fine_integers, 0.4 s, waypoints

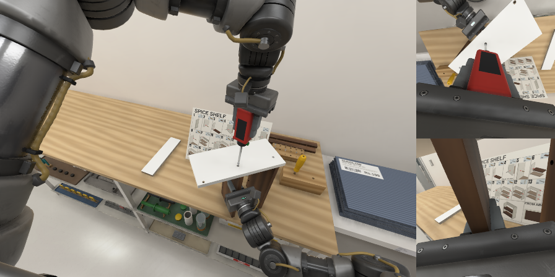R 548 18 204, 87 50 0, 50 -87 0, 15. L 517 0 475, 1 0 -100, 45 89 0, 42. Base. Head 12 42. Camera 131 18 774, 73 16 -67, 21 -98 0
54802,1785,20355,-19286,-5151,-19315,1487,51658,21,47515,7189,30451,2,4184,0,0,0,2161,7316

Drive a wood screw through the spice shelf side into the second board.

54751,1775,20341,-19320,-5222,-19324,0,51610,99,46182,7302,30469,12,3216,2,-1,-1,2133,7316
